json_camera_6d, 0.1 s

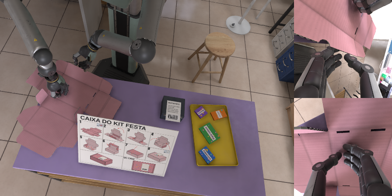R -472 -27 1146, -11 46 88, 40 -79 46, 3, tips 0 -12 145, 23 8 146, 0 8 146, -23 8 146. L -391 -194 1204, -65 49 58, -75 -34 -57, 4, tips 0 12 145, 23 -14 148, 0 -10 146, -23 -10 147. Base. Camera 1899, 10 -44 -89
{"right": {"position": [-0.472, -0.027, 1.146], "rotation": [-0.909, -0.405, 0.100, 0.403, -0.792, 0.459], "gripper": 0.003, "thumb": [0.000, -0.012, 0.145], "index": [0.023, 0.008, 0.146], "middle": [0.000, 0.008, 0.146], "ring": [-0.023, 0.008, 0.146]}, "left": {"position": [-0.391, -0.194, 1.204], "rotation": [0.078, 0.805, -0.587, -0.752, -0.339, -0.565], "gripper": 0.004, "thumb": [0.000, 0.012, 0.145], "index": [0.023, -0.014, 0.148], "middle": [0.000, -0.010, 0.146], "ring": [-0.023, -0.010, 0.147]}, "base": [0.000, 0.000, 0.000]}

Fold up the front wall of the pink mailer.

{"right": {"position": [-0.472, -0.025, 1.158], "rotation": [-0.911, -0.401, 0.099, 0.401, -0.799, 0.449], "gripper": 0.010, "thumb": [0.000, -0.014, 0.146], "index": [0.023, 0.012, 0.147], "middle": [0.000, 0.013, 0.148], "ring": [-0.023, 0.014, 0.148]}, "left": {"position": [-0.396, -0.170, 1.177], "rotation": [0.063, 0.751, -0.657, -0.735, -0.411, -0.540], "gripper": 0.004, "thumb": [0.000, 0.012, 0.145], "index": [0.023, -0.007, 0.145], "middle": [0.000, -0.010, 0.146], "ring": [-0.023, -0.010, 0.147]}, "base": [0.000, 0.000, 0.000]}
